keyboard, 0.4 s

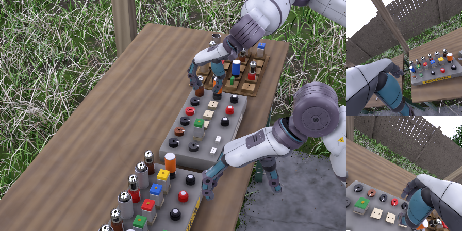R 93 910 1351, -2 100 -1, -88 -2 48, 46, tips 21 25 153, 34 92 155, 9 92 154. L 134 753 729, 0 100 0, 100 0 0, 119, tips 22 14 152, 30 -130 154, 6 -130 154. Base. Camera 1062, -1 61 79, 100 2 0

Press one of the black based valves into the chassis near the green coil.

R> d20 f4 w91 e7 thumb 1 -1 1
